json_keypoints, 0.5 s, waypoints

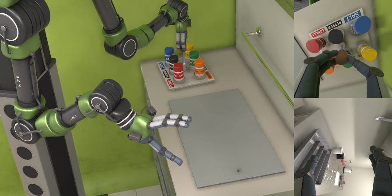R 532 -257 405, 98 -6 -20, 20 -2 98, 126, tips 0 -75 146, 12 74 147, -12 74 147. L 274 705 146, 0 -1 -100, -4 100 -1, 20, tips 0 18 142, 12 -20 146, -12 -19 145. Base. Camera 836 -1210 1246, -31 76 -57, 95 31 -10
{"right": {"points": [414.6, -249.0, 429.1, 517.0, -255.5, 333.1, 546.7, -257.9, 476.1], "thumb": [0.0, -74.9, 145.6], "index": [11.5, 73.7, 146.7], "middle": [-11.5, 73.7, 146.7]}, "left": {"points": [274.6, 706.6, 266.5, 273.3, 725.4, 146.3, 275.0, 685.3, 146.7], "thumb": [0.0, 17.9, 142.1], "index": [11.5, -19.7, 145.5], "middle": [-11.5, -19.0, 145.1]}, "base": [0.0, 0.0, 0.000]}

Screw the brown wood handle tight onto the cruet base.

{"right": {"points": [414.2, -249.9, 428.8, 516.7, -256.4, 333.0, 546.2, -258.8, 476.1], "index": [11.5, 73.6, 146.8], "middle": [-11.5, 73.6, 146.8]}, "left": {"points": [271.4, 704.6, 267.3, 259.1, 722.3, 147.3, 283.6, 686.6, 147.4], "thumb": [0.0, 19.0, 142.1], "index": [11.5, -21.3, 145.6], "middle": [-11.5, -20.5, 145.1]}, "base": [-0.1, -0.2, 0.000]}
